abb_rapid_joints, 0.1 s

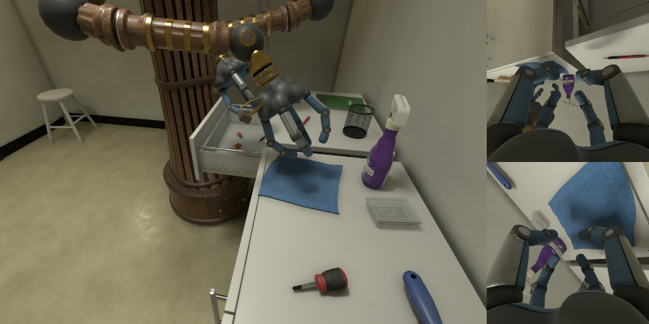R joints 40 72 -98 95 46 -52 -71, 854 -90 906, 57 26 -78, -66 71 -24, 61, tips 0 -40 179, 40 0 179, 0 40 179, -40 0 179. L joints 8 74 -111 116 26 -112 81, 594 -61 915, 73 22 -64, -64 55 -54, 50, tips 0 35 179, 35 0 179, 0 -35 179, -35 0 179. Torso joints 353. Camera 1188 -504 1223, -67 45 -59, 56 83 -1
T_ROB_R: MoveAbsJ [40.2,71.8,-97.8,94.6,46.1,-52.3,-71.3], vmax, fine, tool0;
T_ROB_R: g_MoveTo 60.5;
T_ROB_R: Set_thumb [0.0,-40.3,179.1];
T_ROB_R: Set_index [39.8,0.0,178.7];
T_ROB_R: Set_middle [0.0,39.8,178.9];
T_ROB_R: Set_ring [-40.1,0.1,178.7];
T_ROB_L: MoveAbsJ [8.2,73.6,-110.9,116.3,26.3,-111.6,81.0], vmax, fine, tool0;
T_ROB_L: g_MoveTo 50.3;
T_ROB_L: Set_thumb [0.0,34.8,178.8];
T_ROB_L: Set_index [35.2,-0.3,178.9];
T_ROB_L: Set_middle [0.2,-35.1,178.9];
T_ROB_L: Set_ring [-34.9,0.2,179.1];
Set_torso [352.9];

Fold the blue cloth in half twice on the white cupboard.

T_ROB_R: MoveAbsJ [42.6,72.2,-100.3,96.9,41.5,-49.1,-75.2], vmax, fine, tool0;
T_ROB_R: g_MoveTo 61.0;
T_ROB_R: Set_index [39.2,0.0,178.7];
T_ROB_R: Set_middle [0.1,39.7,178.9];
T_ROB_R: Set_ring [-39.7,0.1,178.4];
T_ROB_L: g_MoveTo 50.2;
T_ROB_L: Set_thumb [0.0,35.2,179.4];
T_ROB_L: Set_index [35.5,0.3,179.0];
T_ROB_L: Set_middle [0.3,-34.9,179.1];
T_ROB_L: Set_ring [-35.4,0.0,179.1];
